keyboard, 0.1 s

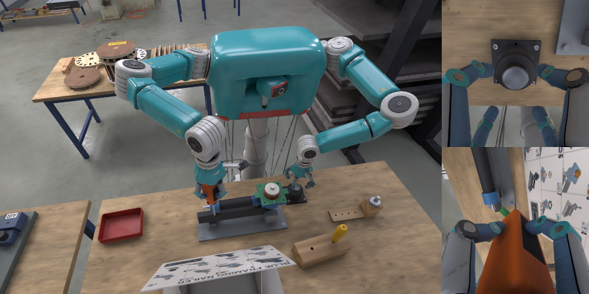R -55 577 376, -2 100 0, -71 -1 -70, 35, tips 0 -23 122, 24 0 122, 0 25 122, -24 0 122. L 284 853 583, 1 100 0, -60 0 -80, 67, tips 0 40 123, 41 0 123, 0 -40 123, -40 0 123. Base. Camera 962, -4 73 68, 100 5 0

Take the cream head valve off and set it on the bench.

R> x15 L> r22 s1 x11 thumb 0 4 1 index 6 0 2 middle 0 -6 2 ring -6 0 2
